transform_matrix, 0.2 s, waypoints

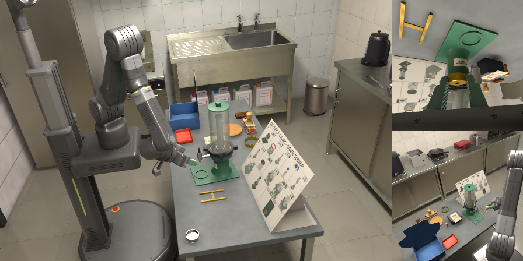R 394 -243 151, 62 40 -68, -55 84 0, 28. Base. Camera 345 -1319 952, 7 85 -52, 99 -13 -8
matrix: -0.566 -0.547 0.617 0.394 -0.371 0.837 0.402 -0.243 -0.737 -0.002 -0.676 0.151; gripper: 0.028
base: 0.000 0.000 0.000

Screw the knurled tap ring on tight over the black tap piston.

matrix: -0.464 -0.733 0.497 0.404 -0.500 0.680 0.536 -0.221 -0.731 0.000 -0.682 0.192; gripper: 0.000
